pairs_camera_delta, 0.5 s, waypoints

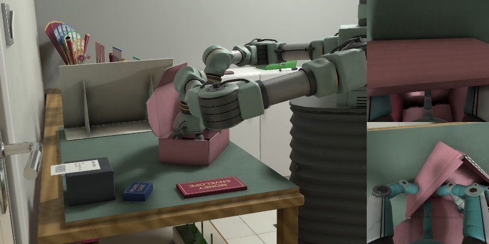R 64 25 1529, -19 98 0, -30 -6 -95, 36, tips 0 -28 132, 21 15 131, -21 12 132. L 19 106 1402, 0 92 39, -99 6 -16, 75, tips 0 30 132, 25 -15 129, -67 -39 147. Base. Camera 439, -4 -97 -23

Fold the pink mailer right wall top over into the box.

R: position x=+3 y=+21 z=+1 rotation rx=+1.8 ry=+0.9 rz=-3.2 grip=+2 thumb thumb_x=+0 thumb_y=-1 thumb_z=+0 index index_x=+2 index_y=-2 index_z=+1 middle middle_x=-1 middle_y=+0 middle_z=+0 | L: position x=+0 y=-1 z=+0 rotation rx=-0.8 ry=-0.1 rz=+0.4 grip=-15 thumb thumb_x=+0 thumb_y=+1 thumb_z=+1 index index_x=+1 index_y=+0 index_z=+4 middle middle_x=+8 middle_y=+4 middle_z=+3 | base forward=+0 left=+0 turn_left=+0.0
